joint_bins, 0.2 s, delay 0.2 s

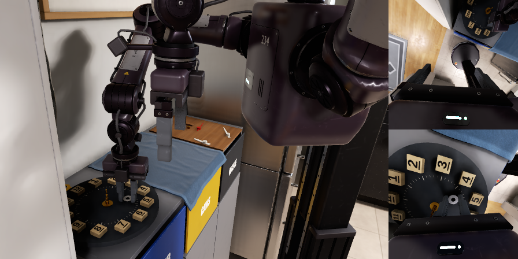R joints 96 18 -124 99 -58 1 -89, 432 -73 48, 0 0 -100, -98 21 0, 23. L joints 148 46 -116 136 -74 40 160, 329 160 342, 0 0 -100, -28 -96 0, 110. Torso joints 869. Base. Camera 365 605 553, -14 -90 -40, -99 14 5

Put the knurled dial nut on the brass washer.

142 129 129 136 125 137 99 33 128 128 128 128 128 128 128 255 128 128 128 128
